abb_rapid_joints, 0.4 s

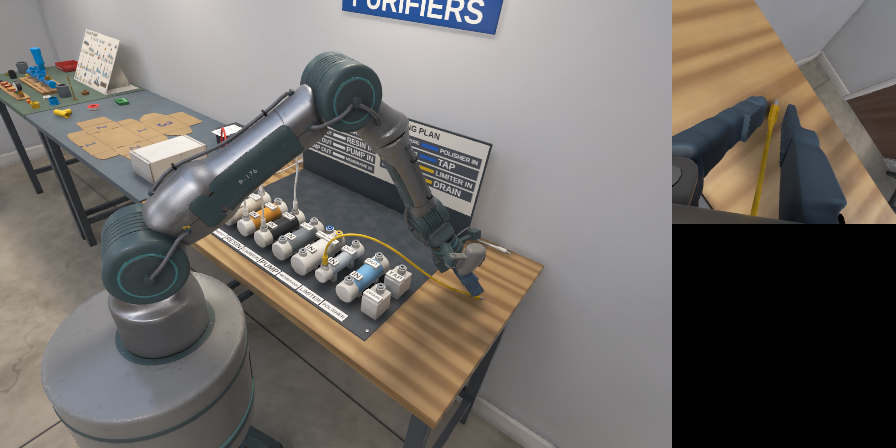R joints 7 51 98 87 -21 111, 712 -169 39, 46 -41 -79, -54 -83 13, 23. Torso joints 186. Base. Camera 14 -581 727, 45 68 -57, 85 -53 4
MoveAbsJ [6.6,50.8,97.6,87.2,-21.1,110.6], vmax, fine, tool0;
g_MoveTo 22.9;
Set_torso [186.4];
Set_base [0.0,0.0,0.0];

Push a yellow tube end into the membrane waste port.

MoveAbsJ [6.9,53.8,95.8,82.4,-20.6,114.6], vmax, fine, tool0;
g_MoveTo 22.1;
Set_base [0.1,0.0,0.0];
